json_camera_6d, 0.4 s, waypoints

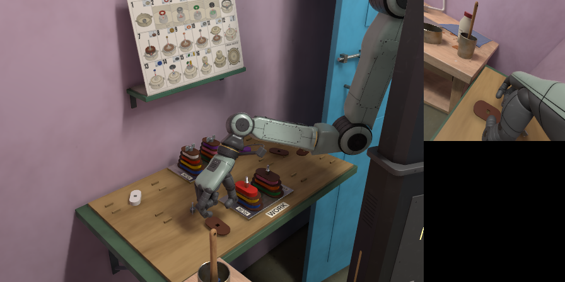R 20 208 1138, 10 93 34, -78 29 -55, 30, tips 22 23 129, 22 90 131, 8 53 89, -13 49 79. Base. Camera 777, -2 -89 -46
{"arm": {"position": [0.020, 0.208, 1.138], "rotation": [0.614, 0.211, -0.760, -0.782, 0.291, -0.551], "gripper": 0.030, "thumb": [0.022, 0.023, 0.129], "index": [0.022, 0.090, 0.131], "middle": [0.008, 0.053, 0.089], "ring": [-0.013, 0.049, 0.079]}, "base": [0.000, 0.000, 0.000]}

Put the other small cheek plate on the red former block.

{"arm": {"position": [0.015, 0.226, 1.141], "rotation": [0.613, 0.207, -0.763, -0.784, 0.277, -0.555], "gripper": 0.030, "thumb": [0.021, 0.022, 0.129], "index": [0.021, 0.091, 0.131], "middle": [0.008, 0.052, 0.089], "ring": [-0.013, 0.049, 0.079]}, "base": [0.000, 0.000, 0.000]}
